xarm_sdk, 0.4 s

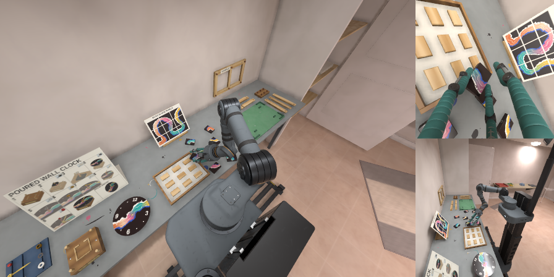R 454 -162 102, 68 31 -67, 61 27 74, 60. Base. Head -41 52. Camera -3 119 955, 47 -41 -78, -65 -76 0
arm.set_servo_cartesian([453.6, -162.5, 102.1, 131.9, -0.3, 114.1])
arm.set_gripper_position(399)
base.move(0.0, 0.0, 0.0)
head.move(-40.9, 51.6)

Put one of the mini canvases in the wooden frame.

arm.set_servo_cartesian([451.8, -115.4, 99.3, 131.9, -0.4, 135.2])
arm.set_gripper_position(379)
base.move(0.0, -0.1, 0.0)
head.move(-40.7, 51.6)
